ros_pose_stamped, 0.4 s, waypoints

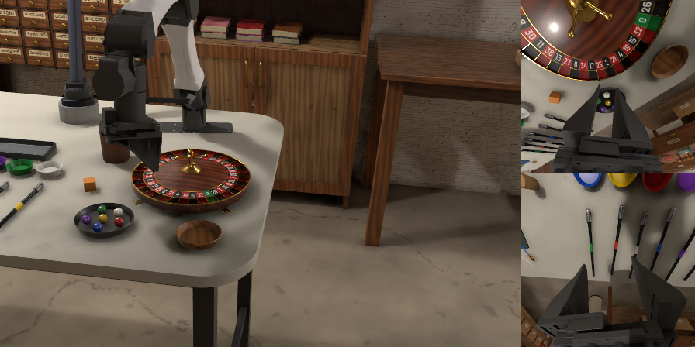R 399 -299 127, -2 -3 -100, -6 100 -3, 75. L 453 229 93, 16 -3 -99, 92 38 14, 26. Camera 1506 332 621, -88 9 -46, 8 100 4
right_pose: {position: {x: 0.3989, y: -0.2987, z: 0.1273}, orientation: {x: 0.032, y: -0.999, z: 0.015, w: 0.010}}
right_gripper: {position: 0.0750}
left_pose: {position: {x: 0.4532, y: 0.2292, z: 0.0929}, orientation: {x: 0.557, y: 0.827, z: 0.034, w: 0.074}}
left_gripper: {position: 0.0262}

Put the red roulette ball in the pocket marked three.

left_pose: {position: {x: 0.5289, y: 0.1746, z: 0.0432}, orientation: {x: 0.702, y: 0.704, z: 0.059, w: 0.091}}
